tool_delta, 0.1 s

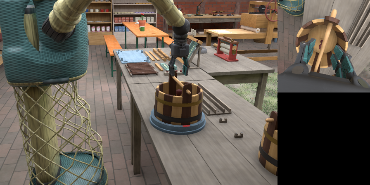R 211 395 1325, 0 100 0, 98 0 18, 60. Base. Camera 666, 0 36 93, 100 -1 0

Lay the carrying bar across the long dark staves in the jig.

R500500455500500500528 B500500500
